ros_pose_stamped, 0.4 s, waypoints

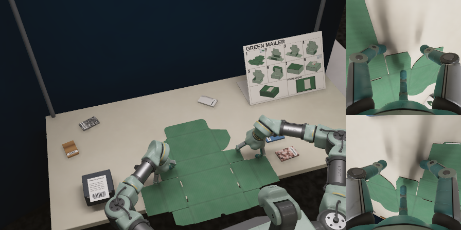R 619 -276 31, 35 2 -93, -77 57 -28, 81, tips 0 -49 146, 41 24 147, -42 24 146. L 656 136 31, 34 -8 -94, 86 43 28, 81, tips 0 49 147, 43 -24 147, -41 -24 147. Base. Camera -369 395 1409, 67 -22 -70, -35 -93 -4
right_pose: {position: {x: 0.6189, y: -0.2761, z: 0.0309}, orientation: {x: -0.456, y: 0.871, z: -0.073, w: 0.165}}
right_gripper: {position: 0.0806}
right_thumb: {thumb_x: 0.0000, thumb_y: -0.0486, thumb_z: 0.1465}
right_index: {index_x: 0.0414, index_y: 0.0243, index_z: 0.1469}
right_middle: {middle_x: -0.0419, middle_y: 0.0240, middle_z: 0.1463}
left_pose: {position: {x: 0.6558, y: 0.1360, z: 0.0309}, orientation: {x: 0.530, y: 0.829, z: 0.060, w: 0.168}}
left_gripper: {position: 0.0812}
left_thumb: {thumb_x: 0.0000, thumb_y: 0.0488, thumb_z: 0.1470}
left_index: {index_x: 0.0430, index_y: -0.0245, index_z: 0.1467}
left_middle: {middle_x: -0.0412, middle_y: -0.0236, middle_z: 0.1469}
base: {forward: 0.0000, left: 0.0000, turn_left: 0.000}

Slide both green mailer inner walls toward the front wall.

right_pose: {position: {x: 0.6157, y: -0.2774, z: 0.0283}, orientation: {x: -0.453, y: 0.874, z: -0.071, w: 0.159}}
right_gripper: {position: 0.0872}
right_thumb: {thumb_x: 0.0000, thumb_y: -0.0481, thumb_z: 0.1465}
right_index: {index_x: 0.0486, index_y: 0.0293, index_z: 0.1471}
right_middle: {middle_x: -0.0421, middle_y: 0.0239, middle_z: 0.1463}
left_pose: {position: {x: 0.6533, y: 0.1350, z: 0.0288}, orientation: {x: 0.530, y: 0.830, z: 0.057, w: 0.164}}
left_gripper: {position: 0.0846}
left_thumb: {thumb_x: 0.0000, thumb_y: 0.0493, thumb_z: 0.1470}
left_index: {index_x: 0.0455, index_y: -0.0295, index_z: 0.1467}
left_middle: {middle_x: -0.0415, middle_y: -0.0238, middle_z: 0.1469}
base: {forward: 0.0001, left: 0.0001, turn_left: 0.000}
